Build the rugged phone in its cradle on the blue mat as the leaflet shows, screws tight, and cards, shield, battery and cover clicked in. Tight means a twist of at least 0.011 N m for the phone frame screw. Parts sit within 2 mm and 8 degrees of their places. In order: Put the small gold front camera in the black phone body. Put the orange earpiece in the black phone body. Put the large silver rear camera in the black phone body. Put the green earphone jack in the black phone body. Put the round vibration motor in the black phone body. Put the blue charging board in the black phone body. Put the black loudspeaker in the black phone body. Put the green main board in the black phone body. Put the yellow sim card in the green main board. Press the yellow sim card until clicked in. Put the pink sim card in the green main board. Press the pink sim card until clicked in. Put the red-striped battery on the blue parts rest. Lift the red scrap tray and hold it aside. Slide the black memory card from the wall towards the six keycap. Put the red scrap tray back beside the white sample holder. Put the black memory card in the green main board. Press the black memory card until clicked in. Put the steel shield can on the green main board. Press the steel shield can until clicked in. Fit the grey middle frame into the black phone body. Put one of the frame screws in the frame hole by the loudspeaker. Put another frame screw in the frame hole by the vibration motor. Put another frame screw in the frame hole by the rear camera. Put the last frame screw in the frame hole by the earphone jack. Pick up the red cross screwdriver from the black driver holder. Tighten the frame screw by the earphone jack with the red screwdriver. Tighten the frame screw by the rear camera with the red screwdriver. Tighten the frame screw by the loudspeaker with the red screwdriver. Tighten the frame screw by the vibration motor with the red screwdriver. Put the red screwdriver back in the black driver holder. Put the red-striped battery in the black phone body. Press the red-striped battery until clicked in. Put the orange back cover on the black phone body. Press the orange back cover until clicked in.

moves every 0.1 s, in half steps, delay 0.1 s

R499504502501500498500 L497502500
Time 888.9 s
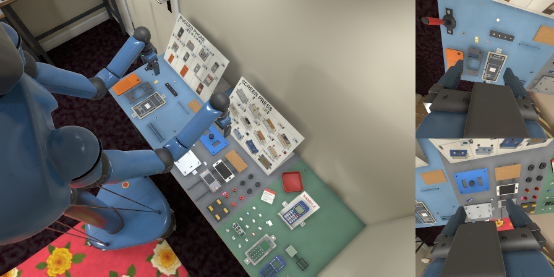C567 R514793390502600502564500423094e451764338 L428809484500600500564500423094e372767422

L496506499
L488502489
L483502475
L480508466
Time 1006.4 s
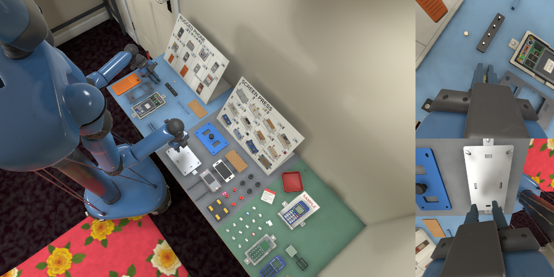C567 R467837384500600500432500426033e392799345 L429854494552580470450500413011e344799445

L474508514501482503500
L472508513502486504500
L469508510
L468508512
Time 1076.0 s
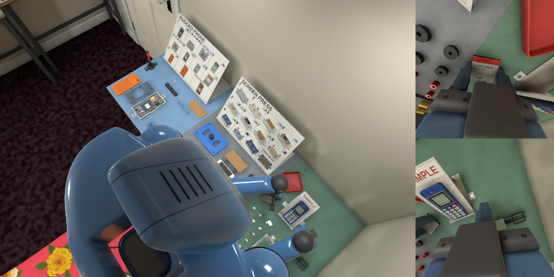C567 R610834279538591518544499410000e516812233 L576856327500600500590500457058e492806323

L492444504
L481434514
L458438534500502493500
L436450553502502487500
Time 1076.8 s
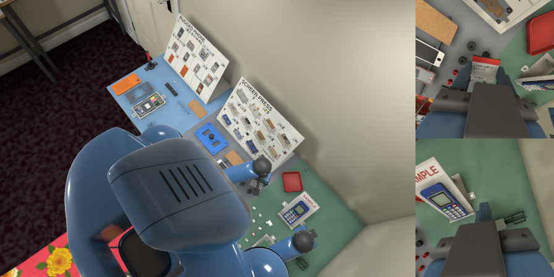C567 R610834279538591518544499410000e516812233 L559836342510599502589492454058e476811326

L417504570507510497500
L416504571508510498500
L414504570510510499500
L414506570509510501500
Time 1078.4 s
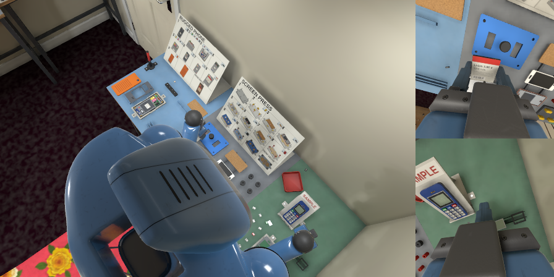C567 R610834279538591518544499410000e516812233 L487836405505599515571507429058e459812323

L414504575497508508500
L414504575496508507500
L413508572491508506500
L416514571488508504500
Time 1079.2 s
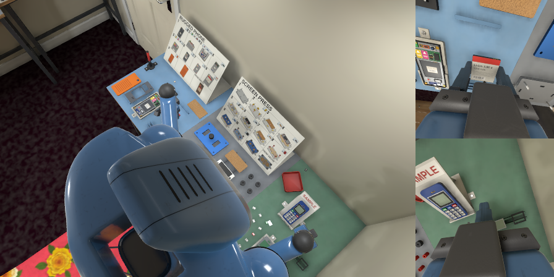C567 R610834279538591518544499410000e516812233 L453843435500600501562501421058e456807354

L492542502
L497526498
L497514498
hold
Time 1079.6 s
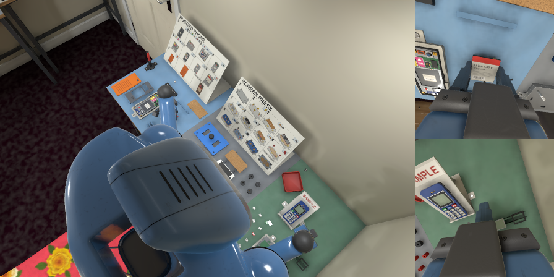C567 R610834279538591518544499410000e516812233 L451852437500600500561500421058e455807355

hold
hold
hold
hold
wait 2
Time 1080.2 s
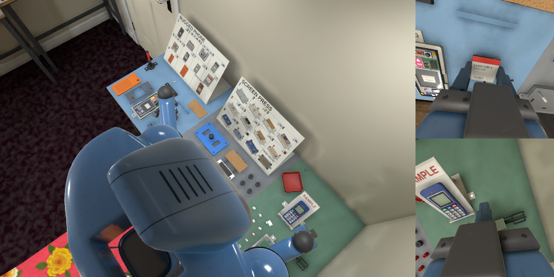C567 R610834279538591518544499410000e516812233 L450853437499600500561500421058e455807354

hold
L496506499
L497512498
L497514498
L497514498
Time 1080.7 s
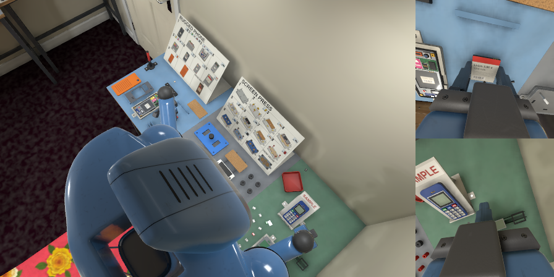C567 R610834279538591518544499410000e516812233 L450855437499600500561500421058e455807354

hold
L497504498500500500510
hold
hold
hold
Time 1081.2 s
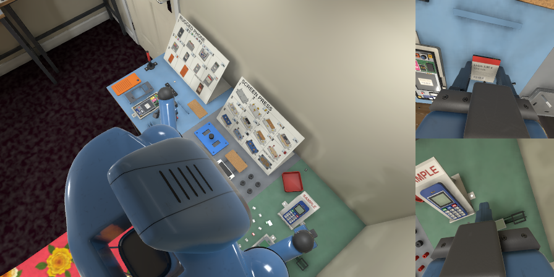C567 R610834279538591518544499410000e516812233 L450856437499600500561500421058e455807354

hold
hold
L498500499
L498490499
L497480498
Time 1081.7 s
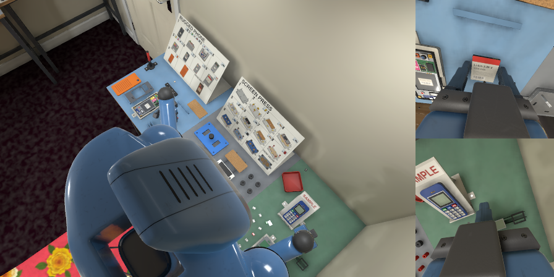C567 R610834279538591518544499410000e516812233 L450856437499600500561500421068e455807354

L497476498
L497478498
hold
L497498498
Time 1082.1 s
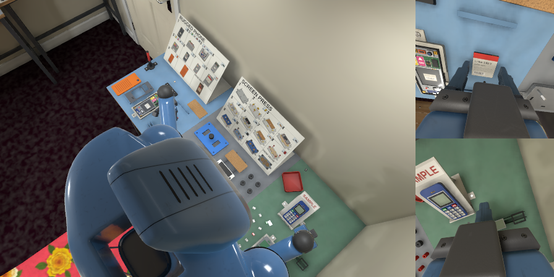C567 R610834279538591518544499410000e516812233 L450851437499600500561501421068e455807355

hold
hold
L498484499
L502466497501498498460
L516454487503500499460
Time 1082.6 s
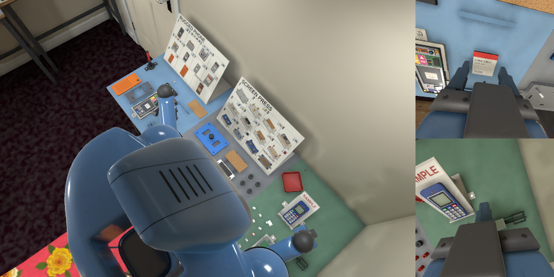C567 R610834279538591518544499410000e516812233 L450849436499600500561500421068e455806355

L535450473504500501460
L557462458508500498500
L576478447512500496500
L584492439511500498500
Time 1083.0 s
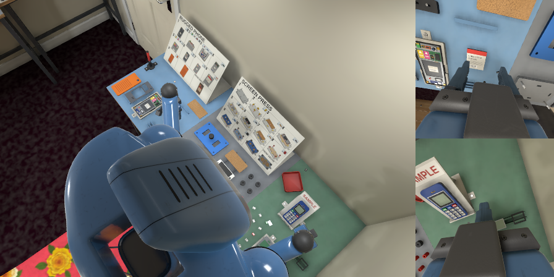C567 R610834279538591518544499410000e516812233 L459839431499600504561504421068e458808350

L587498438508500496500
L586502440504500493500
L585504441502500494470
L586504440502500494500
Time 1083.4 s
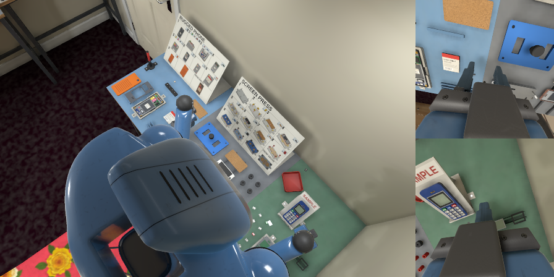C567 R610835279538591518544499410000e516812233 L479837419502599512562508422039e461811336

L587502438502500494500
L587502438499500494500
L586504440497502493500
L588504441497502493500
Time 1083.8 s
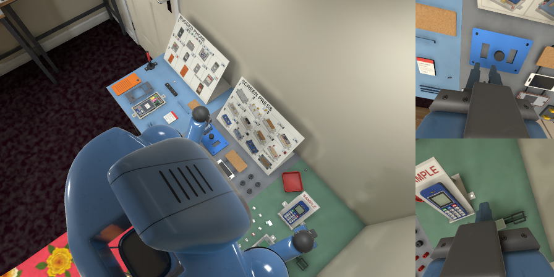C567 R610834279538591518544499410000e516812233 L498837406505599513562507422024e462812328

L588504441497500493500
L589506439496496495500
L589506439493492496500
L589504439493484496500
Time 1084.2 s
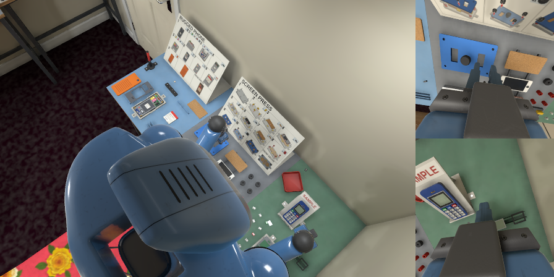C567 R610834279538591518544499410000e516812233 L518838393508599511563504422024e462812327

L591502440493476496500
L592502439491470496500
L589502439489466498500
L589502439490466501500
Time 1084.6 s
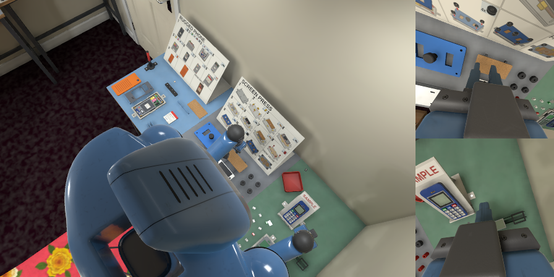C567 R610834279538591518544499410000e516812233 L538838380509599507575498434024e469812330

L590502437491466503500
L590502437492466504500
L592502439494466506500
L592502439496466507500
